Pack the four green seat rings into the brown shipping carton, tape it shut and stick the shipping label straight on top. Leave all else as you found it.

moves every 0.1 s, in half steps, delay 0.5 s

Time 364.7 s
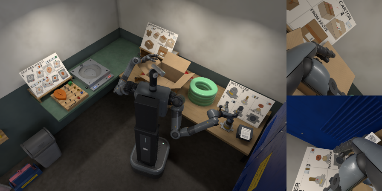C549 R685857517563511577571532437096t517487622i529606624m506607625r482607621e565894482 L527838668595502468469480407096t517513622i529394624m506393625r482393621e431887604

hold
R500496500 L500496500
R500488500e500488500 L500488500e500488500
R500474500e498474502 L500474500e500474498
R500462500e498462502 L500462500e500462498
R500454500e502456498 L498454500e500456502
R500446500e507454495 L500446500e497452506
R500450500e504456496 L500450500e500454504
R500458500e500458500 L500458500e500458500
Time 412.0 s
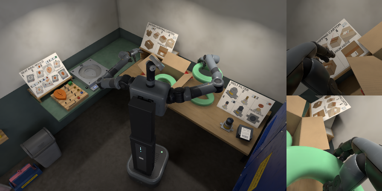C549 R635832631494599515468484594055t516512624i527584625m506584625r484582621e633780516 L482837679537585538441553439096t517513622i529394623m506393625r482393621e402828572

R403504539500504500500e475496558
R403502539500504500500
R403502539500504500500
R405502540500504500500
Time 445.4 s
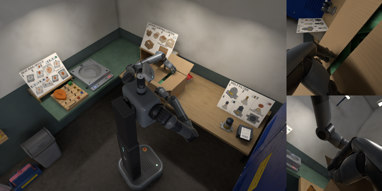C549 R523859573449559563463419545000t515541623i524551625m506551625r487551621e584841449 L563870658522594526425500566096t517510622i529394624m506393625r482393621e467824611

R542476559489500491500 Li500497499
R546488558487500488500
R546502558487500488500
R546516558485500488500e496468556 Li500498499
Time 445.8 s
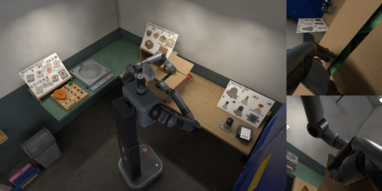C549 R527851585450561561461420547000t515541623i524552625m506551625r487551621e589834462 L563870658522594526425500566096t517510622i529395624m506393625r482393621e467824611

R544528557485500488500e490472555
R544538555485502488500e484482555 Li500499499
R541546551487502488500e476494552
R539550547491500491500e468502551
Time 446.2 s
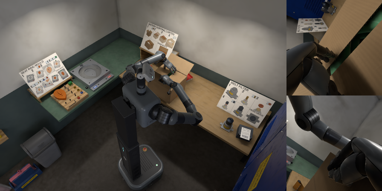C549 R536847598453568557457426552000t515541623i524551625m506551625r487551621e592825474 L563870658522594526425500566096t518510622i529394623m506393625r482393621e467824611

R537554544493500493500
R534558540
R527558531498502498500
R516550518 Li500497498
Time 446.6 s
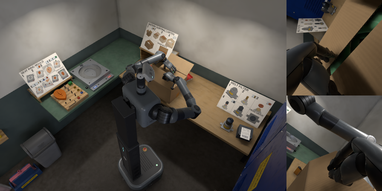C549 R546852609459577549451436560000t515541623i524551625m506551625r487551621e590820486 L563870658522594526425500566096t517510622i529394623m506393625r482393621e467824611

R509538509t500505499i500495498m500498499r500499500 Li500497498
Rt500506499i500494498 Li500496498
R502514502t500505498m500497498r500499499
R502512504i499492497m500496498 Li501495497
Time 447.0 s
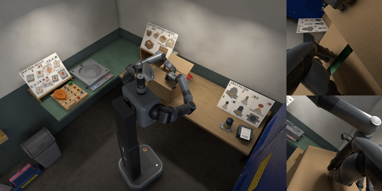C549 R553863618463581545448442563000t515541623i524551625m506551625r487551621e582822497 L563870658522594526425500566096t517510622i529395624m506393625r482393621e467824611

Rt499505498 Li501494497
Rt499505497i499491496m500495498
Rt500506497 L500504504i501494497
Rt500507496 L499472506498498500500i501494497
